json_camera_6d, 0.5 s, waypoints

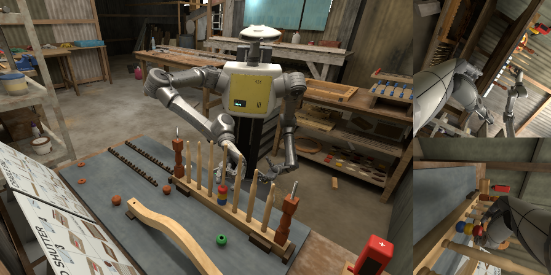R 67 158 763, -45 82 -34, 84 28 -46, 22, tips 14 24 134, 16 78 136, 7 46 80, -11 44 71. L 334 169 1262, -59 -58 -55, 39 -81 43, 104, tips 9 10 133, 25 -112 135, 6 -113 135, -11 -113 131. Base. Camera 1395, 2 -87 -49
{"right": {"position": [0.067, 0.158, 0.763], "rotation": [0.290, 0.494, 0.820, 0.842, 0.275, -0.464], "gripper": 0.022, "thumb": [0.014, 0.024, 0.134], "index": [0.016, 0.078, 0.136], "middle": [0.007, 0.046, 0.080], "ring": [-0.011, 0.044, 0.071]}, "left": {"position": [0.334, 0.169, 1.262], "rotation": [0.703, -0.041, -0.710, 0.391, -0.812, 0.434], "gripper": 0.104, "thumb": [0.009, 0.010, 0.133], "index": [0.025, -0.112, 0.135], "middle": [0.006, -0.113, 0.135], "ring": [-0.011, -0.113, 0.131]}, "base": [0.000, 0.000, 0.000]}

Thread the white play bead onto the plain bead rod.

{"right": {"position": [0.076, 0.077, 0.776], "rotation": [0.373, 0.534, 0.759, 0.722, 0.347, -0.599], "gripper": 0.028, "thumb": [0.013, 0.020, 0.134], "index": [0.016, 0.082, 0.136], "middle": [0.007, 0.047, 0.079], "ring": [-0.011, 0.043, 0.070]}, "left": {"position": [0.334, 0.169, 1.262], "rotation": [0.703, -0.040, -0.710, 0.391, -0.813, 0.432], "gripper": 0.104, "thumb": [0.009, 0.010, 0.133], "index": [0.025, -0.112, 0.135], "middle": [0.006, -0.113, 0.135], "ring": [-0.011, -0.113, 0.131]}, "base": [0.000, 0.000, 0.000]}
